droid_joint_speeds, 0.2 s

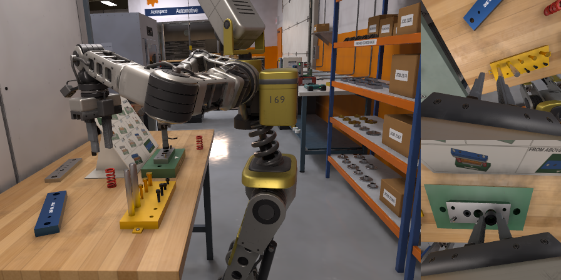R joints 106 33 -117 113 95 -68 49, 389 -114 950, 0 0 -100, 44 -90 0, 25. L joints 113 86 -97 117 99 -104 12, 335 385 1082, 0 0 -100, -35 -94 0, 28. Torso joints 449. Base. Camera -129 1048 1283, 26 -93 -25, -96 -26 -4

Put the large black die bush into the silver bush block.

[-0.02, -0.01, -0.01, 0.00, -0.02, 0.01, 0.01, 1.00, 0.00, 0.00, 0.00, 0.00, 0.00, 0.00, 0.00, 0.75, 0.000, 0.000, 0.000, 0.00]
